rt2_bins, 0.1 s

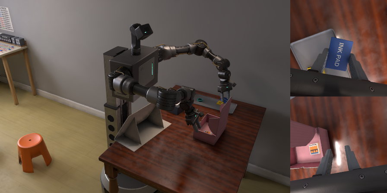R 547 -62 162, 38 18 -91, -3 -98 -21, 30. L 588 480 116, 22 -13 -97, -55 -84 -1, 47. Base. Camera 921 -1431 1184, -42 76 -50, 87 49 1

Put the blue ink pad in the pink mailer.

0 128 128 128 128 128 128 185 123 110 129 128 128 135 157 128 128 128
